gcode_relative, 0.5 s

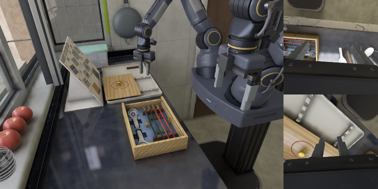R 415 -222 103, 0 0 -100, -68 74 0, 32. L 310 347 276, 0 0 -100, 0 100 0, 110. Base. Camera 639 733 557, -18 -84 -52, -97 23 -4

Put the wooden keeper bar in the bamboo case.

T1 G91 G1 X1.5 Y-140.2 Z0.2 A0.0 B-0.2 C-22.7 S32.0
T2 G91 G1 X0.2 Y-0.3 Z0.0
